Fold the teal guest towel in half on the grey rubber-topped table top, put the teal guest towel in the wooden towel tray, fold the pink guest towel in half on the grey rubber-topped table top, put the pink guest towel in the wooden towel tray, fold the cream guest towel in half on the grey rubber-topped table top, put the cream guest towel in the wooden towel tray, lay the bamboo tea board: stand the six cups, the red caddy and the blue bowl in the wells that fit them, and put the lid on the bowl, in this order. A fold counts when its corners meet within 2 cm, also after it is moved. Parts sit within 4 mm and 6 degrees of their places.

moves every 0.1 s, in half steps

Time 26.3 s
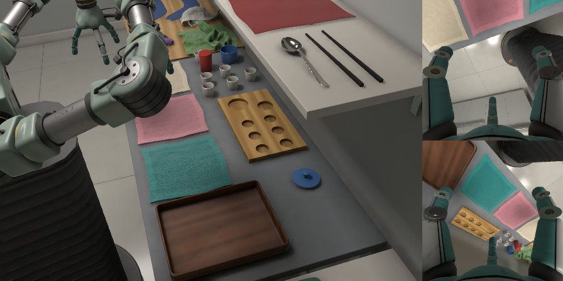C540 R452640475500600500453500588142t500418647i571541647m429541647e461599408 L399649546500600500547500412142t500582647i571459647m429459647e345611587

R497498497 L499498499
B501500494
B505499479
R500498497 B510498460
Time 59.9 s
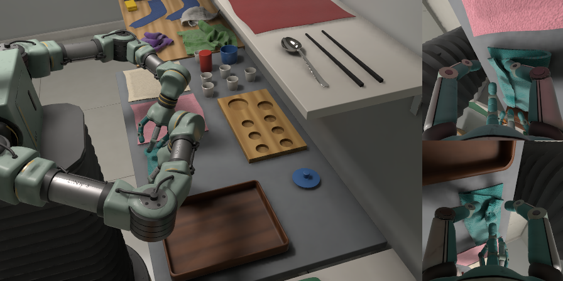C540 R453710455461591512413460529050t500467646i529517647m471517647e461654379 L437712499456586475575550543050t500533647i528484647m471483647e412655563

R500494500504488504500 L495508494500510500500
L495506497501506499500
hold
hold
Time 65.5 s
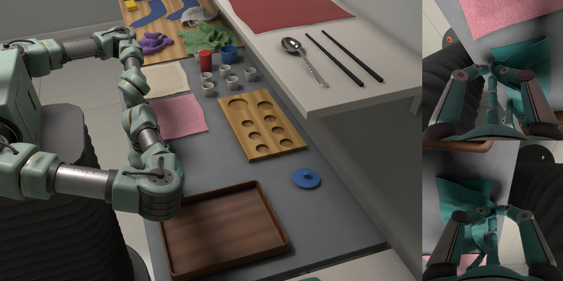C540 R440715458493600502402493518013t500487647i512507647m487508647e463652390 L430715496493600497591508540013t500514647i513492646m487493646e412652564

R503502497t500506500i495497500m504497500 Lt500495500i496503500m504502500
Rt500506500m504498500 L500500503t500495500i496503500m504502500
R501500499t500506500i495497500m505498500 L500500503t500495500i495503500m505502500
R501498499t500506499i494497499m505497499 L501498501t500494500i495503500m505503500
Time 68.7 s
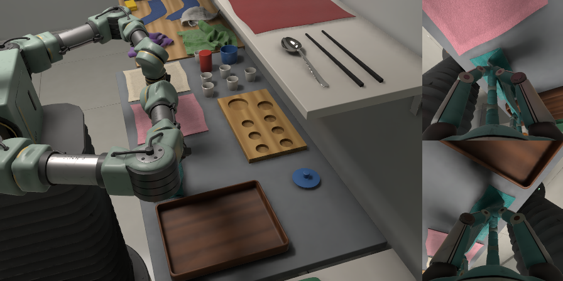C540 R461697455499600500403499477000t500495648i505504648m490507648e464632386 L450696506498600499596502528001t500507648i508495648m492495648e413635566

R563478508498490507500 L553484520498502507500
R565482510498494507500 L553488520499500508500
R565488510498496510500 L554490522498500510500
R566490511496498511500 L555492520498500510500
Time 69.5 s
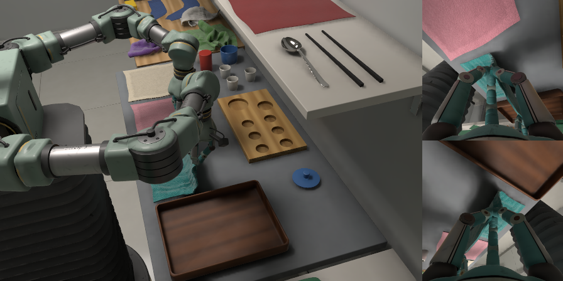C540 R480693459489599497405488472000t500495648i505504647m490507648e465628393 L466693510489599496596512527001t500507648i507495648m494493648e418631558

R530496503498502504500 L523496511
R521498500 L516496510
R511498498499502501500
Ri479487484
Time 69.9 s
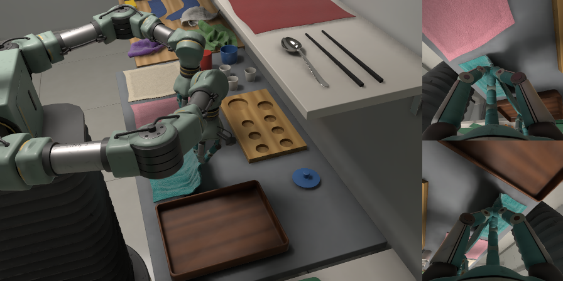C540 R484693460487599497405487473000t500495648i505504647m490507648e465628396 L469693511487599496595514526001t500507648i507495648m494493648e420630556

hold
hold
R495500494 L493502504
R492502494500500497500 L489502502503498497500
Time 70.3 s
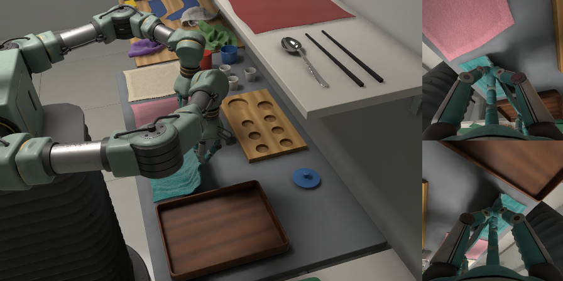C540 R483693460487599497405487473000t500495648i505504647m490507648e465628396 L469693511487599496596514526001t500507648i507495648m494493648e420630556

R483504493500500494500 L482506500503498495500
R476508494502500490500 L476508497503498492500
R465510494504502486500 L469510495505500488500
R457514493504502483500 L462512493505500485500
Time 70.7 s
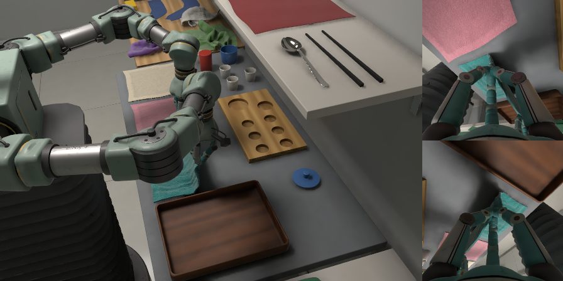C540 R480694460492600498404492472000t500495648i505504647m490507648e465628394 L466694511492600497596509527001t500507648i507495648m494493648e418631558

R451516493504502480500 L455516492507500481500
R447518491506502479500 L448518490507498481500
R444518491506500479500 L447520488507500478500
R440518489506500479500 L444518488506500479500
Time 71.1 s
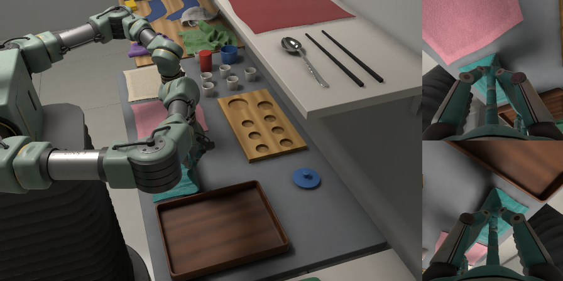C540 R473697459503600501404503472000t500495648i505504647m490507648e465630389 L459697509503600501596497527000t500507648i507495648m494493648e415634563

R438518488506500479500 L443518487506500479500
R439520485507502481500 L441518485506500479500
R441520485507502481500 L441520485507500481500
R441520485507500481500 L441522485507500481500
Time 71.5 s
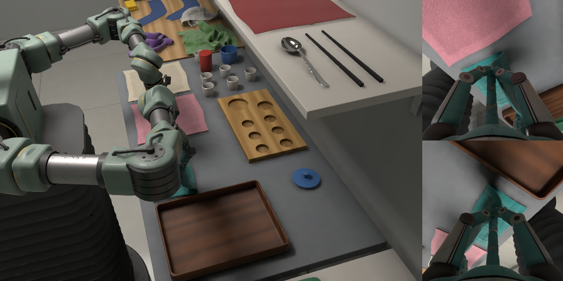C540 R464700457514599504405514473000t500495648i505504647m490507648e464632386 L451700507514599504595486527000t500507648i507495648m494493648e411636567

R443522487507500481500 L444524485507500481500
R444526485505500482500 L446526487505500482500
R447530485505500482500 L448530487505500482500
R450532486505500485500 L450532488504500483500
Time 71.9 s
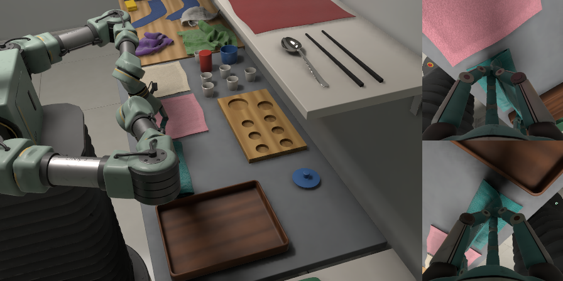C540 R456705455524597507407525474000t500495648i505504647m490507648e464635386 L443705506524597507593475526000t500507648i507495648m494493648e410639568

R451534487505500485500 L454536487505500485500
R454538487505500485500 L455538489505500485500
R457540487504500486500 L460540488504500486500
R462538488505500488500 L464538489505500488500
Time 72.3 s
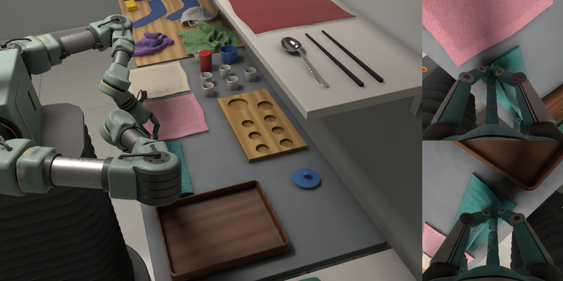C540 R450711454532594509409533474000t500495648i505504647m490507648e465639389 L437711504532594509591467526000t500507648i507495648m494493648e410644568

R469534490502500490500 L469534490502500490500e510520484
R475530493502500493500 L475530493503500492500e514502485
R483522493500500494500 L483522496e513486488
R488516495e501504510 L489514496e513480488
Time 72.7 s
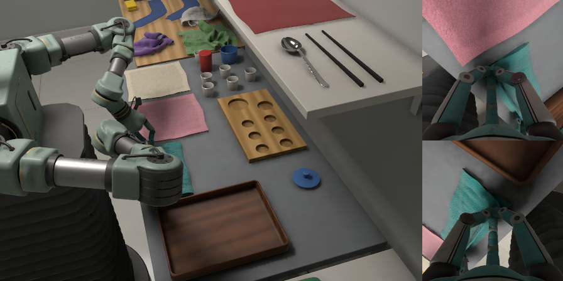C540 R446716453535593510411537475000t500495648i505504647m490507648e465644392 L434716503536593510589463525000t500507648i507495648m494493648e412645565

R492508497500500497500 L493508498e509484492
Le504490496
hold
hold
